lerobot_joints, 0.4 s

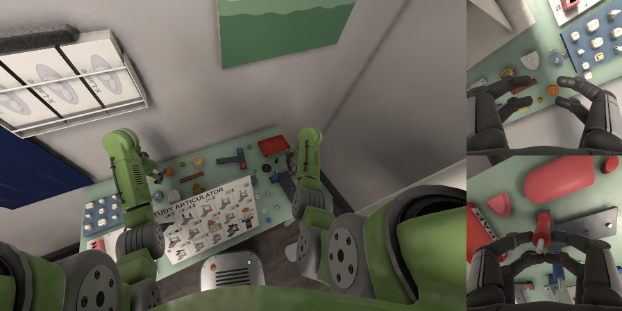R joints 22 9 34 49 37 -110 -165, 530 -376 891, 3 1 -100, -100 4 -3, 20, tips 18 -20 131, 18 15 131, -18 7 127, -18 -6 127. L joints 14 -10 54 70 116 152 -3, 476 297 1014, 0 0 -100, 26 97 0, 35, tips 18 25 131, 18 -26 130, -18 -26 130, -18 26 131. Torso joints 847. Base. Head -7 56. Camera 105 -9 1683, 56 -7 -83, -12 -99 0
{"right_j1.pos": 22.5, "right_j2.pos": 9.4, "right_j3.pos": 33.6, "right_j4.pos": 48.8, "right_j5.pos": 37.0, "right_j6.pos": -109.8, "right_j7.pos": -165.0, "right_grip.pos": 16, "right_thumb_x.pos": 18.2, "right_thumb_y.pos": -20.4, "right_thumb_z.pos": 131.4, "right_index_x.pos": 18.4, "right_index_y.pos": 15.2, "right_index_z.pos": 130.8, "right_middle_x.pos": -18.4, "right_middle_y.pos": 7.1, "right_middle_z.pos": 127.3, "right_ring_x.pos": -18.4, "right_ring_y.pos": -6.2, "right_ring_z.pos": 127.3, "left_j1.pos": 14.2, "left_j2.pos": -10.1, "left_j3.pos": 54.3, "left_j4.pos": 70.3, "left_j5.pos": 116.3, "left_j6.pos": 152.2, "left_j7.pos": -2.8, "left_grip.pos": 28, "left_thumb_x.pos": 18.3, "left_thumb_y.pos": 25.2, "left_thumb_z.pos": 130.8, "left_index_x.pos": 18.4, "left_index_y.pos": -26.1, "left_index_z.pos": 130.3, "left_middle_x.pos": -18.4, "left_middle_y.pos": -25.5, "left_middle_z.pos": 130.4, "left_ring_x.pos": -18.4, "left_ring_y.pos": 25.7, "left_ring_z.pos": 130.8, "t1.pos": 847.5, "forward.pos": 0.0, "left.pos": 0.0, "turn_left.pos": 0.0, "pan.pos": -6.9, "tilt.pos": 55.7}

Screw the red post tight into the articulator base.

{"right_j1.pos": 22.4, "right_j2.pos": 7.8, "right_j3.pos": 34.1, "right_j4.pos": 50.5, "right_j5.pos": 36.5, "right_j6.pos": -109.2, "right_j7.pos": -165.3, "right_grip.pos": 4, "right_thumb_x.pos": 18.1, "right_thumb_y.pos": -13.3, "right_thumb_z.pos": 128.2, "right_index_x.pos": 18.4, "right_index_y.pos": 4.3, "right_index_z.pos": 124.8, "right_middle_x.pos": -18.4, "right_middle_y.pos": 5.3, "right_middle_z.pos": 126.4, "right_ring_x.pos": -18.4, "right_ring_y.pos": -4.4, "right_ring_z.pos": 126.3, "left_j1.pos": 14.3, "left_j2.pos": -10.2, "left_j3.pos": 54.4, "left_j4.pos": 70.4, "left_j5.pos": 116.3, "left_j6.pos": 152.2, "left_j7.pos": -2.8, "left_grip.pos": 28, "left_thumb_x.pos": 18.2, "left_thumb_y.pos": 25.2, "left_thumb_z.pos": 130.8, "left_index_x.pos": 18.4, "left_index_y.pos": -26.0, "left_index_z.pos": 130.4, "left_middle_x.pos": -18.4, "left_middle_y.pos": -25.4, "left_middle_z.pos": 130.4, "left_ring_x.pos": -18.4, "left_ring_y.pos": 25.6, "left_ring_z.pos": 130.8, "t1.pos": 847.5, "forward.pos": 0.2, "left.pos": 0.1, "turn_left.pos": 0.0, "pan.pos": -6.8, "tilt.pos": 55.7}
